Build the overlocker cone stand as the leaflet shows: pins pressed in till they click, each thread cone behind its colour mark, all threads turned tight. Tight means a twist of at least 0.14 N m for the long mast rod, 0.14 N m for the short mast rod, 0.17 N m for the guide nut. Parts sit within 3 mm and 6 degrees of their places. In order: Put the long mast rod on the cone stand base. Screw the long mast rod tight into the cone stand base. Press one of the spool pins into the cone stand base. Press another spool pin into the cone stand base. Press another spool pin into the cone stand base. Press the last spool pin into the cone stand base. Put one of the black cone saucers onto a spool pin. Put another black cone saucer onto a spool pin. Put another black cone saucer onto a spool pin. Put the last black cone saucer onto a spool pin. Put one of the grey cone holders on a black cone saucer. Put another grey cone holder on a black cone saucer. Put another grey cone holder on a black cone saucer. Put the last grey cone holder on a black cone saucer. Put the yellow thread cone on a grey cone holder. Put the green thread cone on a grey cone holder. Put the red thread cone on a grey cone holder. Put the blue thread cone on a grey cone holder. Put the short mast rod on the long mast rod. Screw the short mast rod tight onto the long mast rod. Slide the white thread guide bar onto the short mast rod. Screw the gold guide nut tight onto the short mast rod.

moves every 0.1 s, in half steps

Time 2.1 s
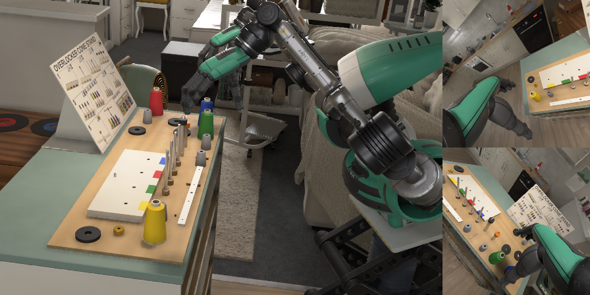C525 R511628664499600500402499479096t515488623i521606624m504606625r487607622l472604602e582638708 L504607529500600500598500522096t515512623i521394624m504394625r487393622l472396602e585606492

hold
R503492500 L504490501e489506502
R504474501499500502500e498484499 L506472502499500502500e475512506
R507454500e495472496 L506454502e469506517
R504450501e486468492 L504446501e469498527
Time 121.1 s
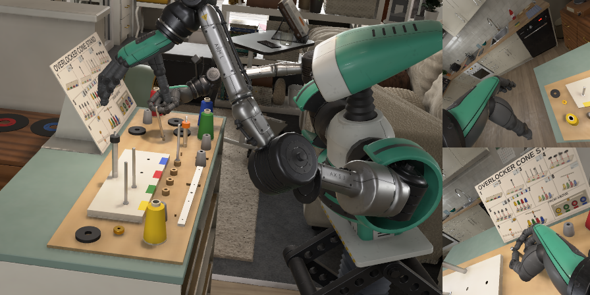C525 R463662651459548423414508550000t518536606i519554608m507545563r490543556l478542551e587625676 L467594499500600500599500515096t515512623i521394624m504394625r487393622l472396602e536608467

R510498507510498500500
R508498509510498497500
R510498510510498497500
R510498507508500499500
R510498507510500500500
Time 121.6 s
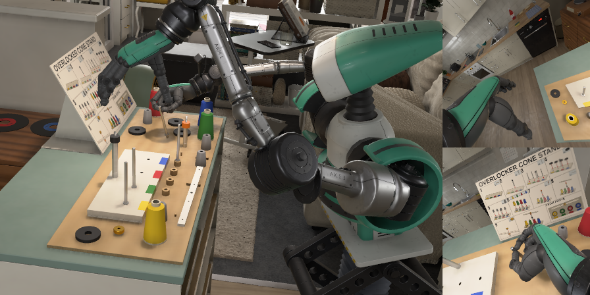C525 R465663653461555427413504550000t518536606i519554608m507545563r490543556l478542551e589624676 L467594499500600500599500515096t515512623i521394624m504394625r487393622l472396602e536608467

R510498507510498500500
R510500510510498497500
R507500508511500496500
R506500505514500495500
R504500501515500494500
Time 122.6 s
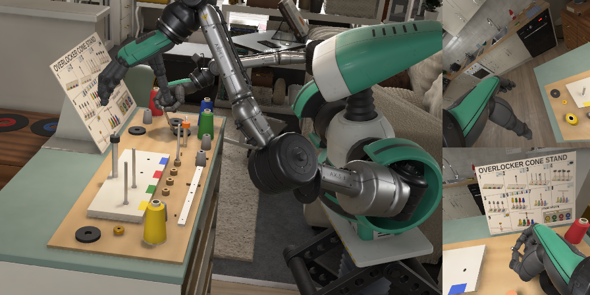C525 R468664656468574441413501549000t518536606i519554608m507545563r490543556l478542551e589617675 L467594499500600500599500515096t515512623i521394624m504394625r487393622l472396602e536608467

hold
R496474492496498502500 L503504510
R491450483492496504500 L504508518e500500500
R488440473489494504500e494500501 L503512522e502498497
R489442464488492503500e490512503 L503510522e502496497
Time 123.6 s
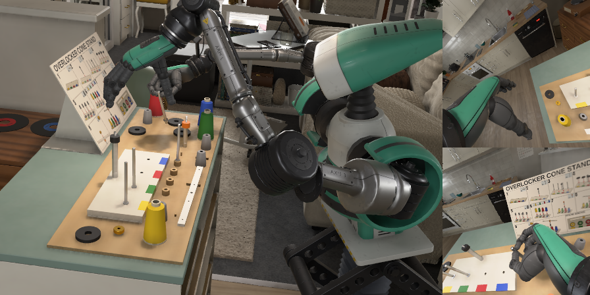C525 R466644635471560425408504538000t518536606i519554608m507545563r490543556l478542551e586619675 L469598508499600500599501515096t515512623i521394624m504394625r487393622l472396602e536608467

R509478409484490505500 L503512522e503494500
R509478409482490507500 L501508521e500496503
R512482408482490507500 L503510522e502494501
R516490407484490505500 L505512524e502496501
R516494407485490506500 L504508521e499496504
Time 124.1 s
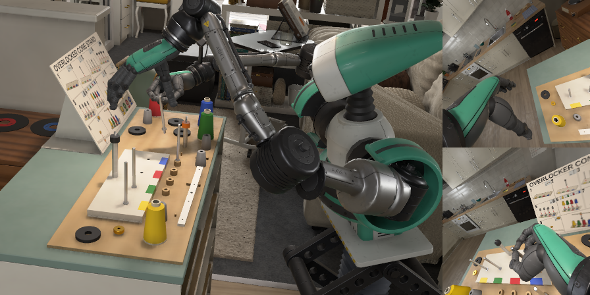C525 R469639610476547415404504529000t518536606i519554608m507545563r490543556l478542551e582621675 L469602514500600500599500515096t515512623i521394624m504394625r487393622l472396602e536606467

R517502405485490506500 L503506512e498502503
R519504406484490505500
R520508407484490505500 L500502500
R521510410484492505500
R520518417484492505500
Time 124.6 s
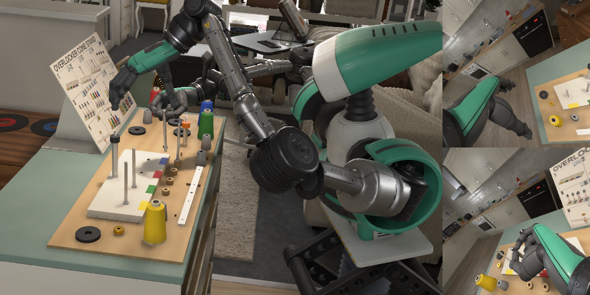C525 R474640585482534408402502520000t518536606i519554608m507545563r490543556l478542551e574624675 L469603516500600500599500515096t515512623i521394624m504394625r487393622l472396602e536606467

R519524426485492506500
R514532445490494503500
R509538464
R506542482499500502500
R502542494
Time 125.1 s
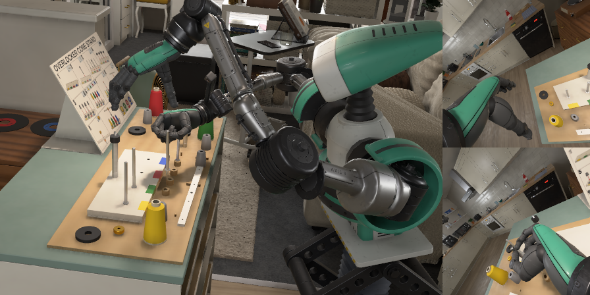C525 R477649572485526405401501516000t518536606i519554608m507545563r490543556l478542551e567632675 L469603516500600500599500515096t515512623i521394624m504394625r487393622l472396602e536607467

R501528498500500500500
hold
hold
hold
R499506502497500500500
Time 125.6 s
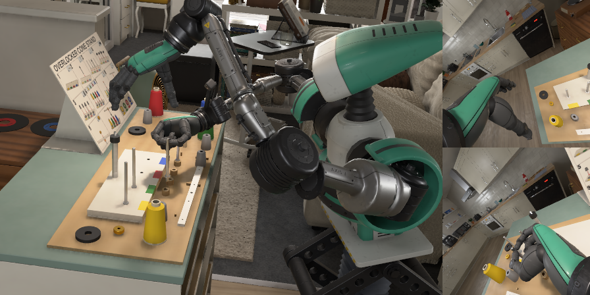C525 R477652572485526405401501516000t518536606i519554608m507545563r490543556l478542551e566633674 L469603516500600500599500515096t515512623i521394624m504394625r487393622l472396602e536607467

R499514502493500502500
R500516500492500501500
R500512497493500500500
R498510499496500499500
R500508500497500500500
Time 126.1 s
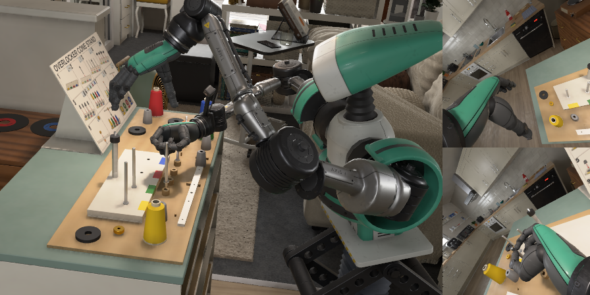C525 R476656572485521403401501515000t518536606i519554608m507545563r490543556l478542551e565634674 L469603516500600500599500515096t515512623i521394624m504394625r487393622l472396602e536607467

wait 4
R500498500
hold
hold
R501500498
R501502498
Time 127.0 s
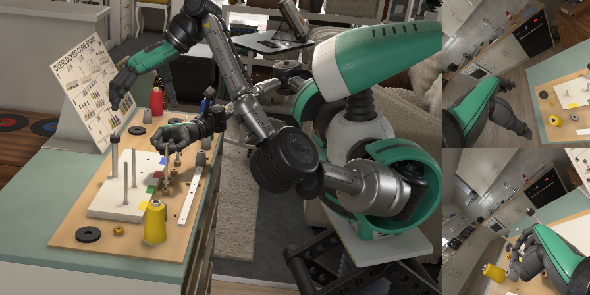C525 R476656572485520403401501515000t518536606i519554608m507545563r490543556l478542551e565635674 L469603516500600500599500515096t515512623i521394624m504394625r487393622l472396602e536607467

hold
R500504500
R500504503
R500506503
R502506501
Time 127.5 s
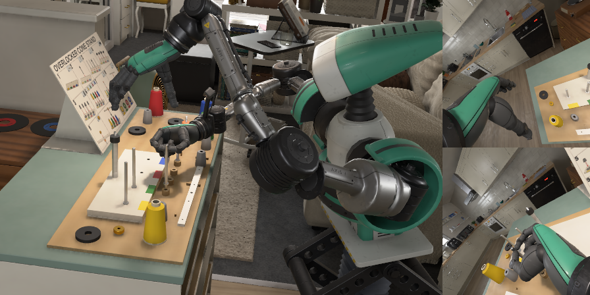C525 R476657572485521403401502515000t518536606i519554608m507545563r490543556l478542551e565635674 L469603516500600500599500515096t515512623i521394624m504394625r487393622l472396602e536607467

R503506500
R498492499e498502499 Le500500500
R495476496498500506500
hold
hold
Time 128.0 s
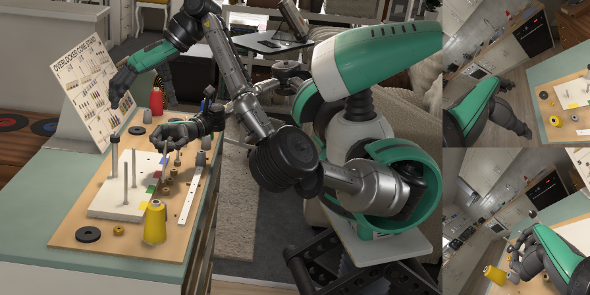C525 R476655571485520403401499515000t518536606i519554608m507545563r490543556l478542551e565635674 L469603516500600500599500515096t515512623i521394624m504394625r487393622l472396602e536606467

R500500500500500500500
hold
R497484498499500504500
R496450492495502514500
R495426496490508520500
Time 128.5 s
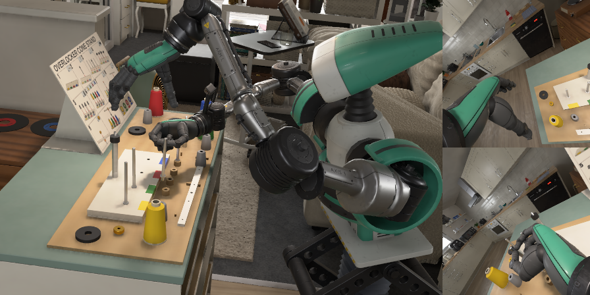C525 R475650571484518403401495516000t518536606i519554608m507545563r490543556l478542551e564635674 L469603516500600500599500515096t515512623i521394624m504394625r487393622l472396602e536607467

R498464506490514510500
R513578512495516481500e507504500 Le495508504
R519596512493518477500e512490501 Le508486493
R522580507489524484500
R522582504488526486500e530614487 Le503496492
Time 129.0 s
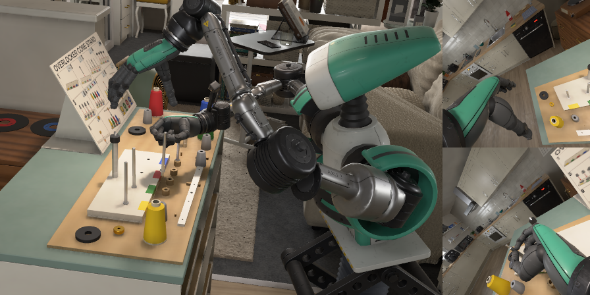C525 R475651573474516405403497526000t518536606i519554608m507545563r490543556l478542551e566638675 L470602516499600500599501515096t515512623i521394624m504394625r487393622l472396602e535607468

R517562501486524489500
R513526492e533598483 Le505486494
Re529588479 Le498496493
R517492485e529566479 Le502488491
Re526554479 Le496496492
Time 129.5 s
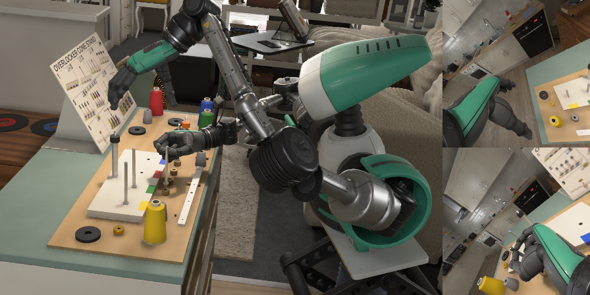C525 R477659573465511407407504536000t518536606i519554608m507545563r490543556l478542551e568649675 L469602516499600500599500515096t515512623i521394624m504394625r487393622l472396602e536607468

Re527546481 Le495498494
Re527544481 Le495498494
R498504499e527544481 Le495498494
Re502508497 Le495498494
Re502508497 Le495498494
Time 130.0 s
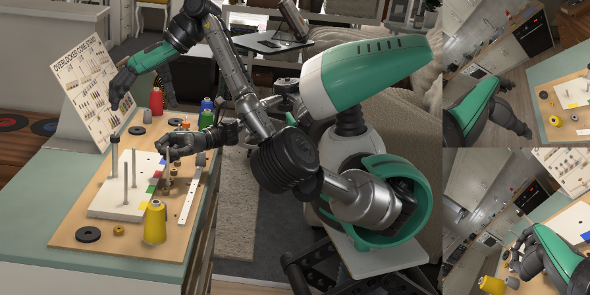C525 R477659573465511407407504536000t518536606i519553608m507545563r490543556l478542551e568649675 L469603516500600500599500515096t515512623i521394624m504394625r487393622l472396602e537607468

R500490500500498500500
R500478500502492501500
R502470501502488501500
R502470501500486500500
R502468501500486500500
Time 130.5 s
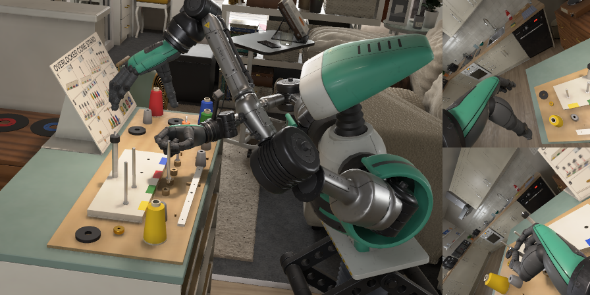C525 R477654573472512405404504529000t518536606i519554608m507545563r490543556l478542551e570649675 L469603516500600500599500515096t515512623i521394624m504394625r487393622l472396602e537607468

R502468501500486500500
R502470501500486500500
R502470501500486500500
R500474500500490500500
R500486500
